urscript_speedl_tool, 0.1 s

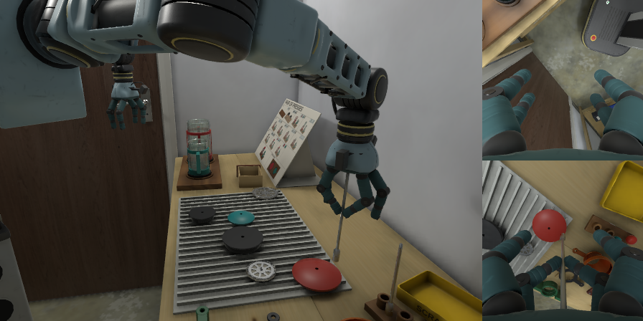R 196 268 516, 1 100 1, 74 0 -67, 78, tips 19 -47 131, 19 47 131, -19 9 126, -19 -8 125. L -383 201 1023, 0 100 0, -42 0 -91, 80, tips 19 48 131, 19 -48 131, -19 -48 131, -19 48 131. Base. Camera 1201, 0 32 95, 100 1 0

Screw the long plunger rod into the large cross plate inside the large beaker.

speedl(in_tool([0.000, 0.000, 0.000, 0.00, 0.00, 0.00]), a=5) # right
rq_move(76) # right
set_thumb([0.000, 0.000, 0.000]) # right
set_index([0.000, 0.000, 0.000]) # right
set_middle([0.000, 0.000, 0.000]) # right
set_ring([0.000, 0.000, 0.000]) # right
speedl(in_tool([0.004, 0.005, 0.001, 0.00, 0.00, 0.00]), a=5) # left
rq_move(71) # left
set_thumb([0.000, 0.000, 0.000]) # left
set_index([0.000, 0.000, 0.000]) # left
set_middle([0.000, 0.000, 0.000]) # left
set_ring([0.000, 0.000, 0.000]) # left
set_base([0.005, 0.006, 0.01])
